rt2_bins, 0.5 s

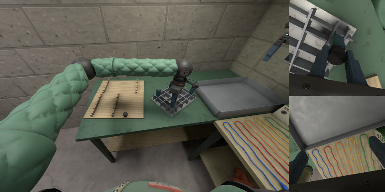R 624 -714 350, 0 0 -100, 0 -100 0, 110. L 572 -209 122, 0 0 -100, -77 64 0, 29. Base. Head -2 43. Camera 143 -10 566, 72 -2 -69, -3 -100 -1

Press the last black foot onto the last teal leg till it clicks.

0 128 128 128 128 128 128 0 128 128 130 127 128 128 134 128 128 128 128 128
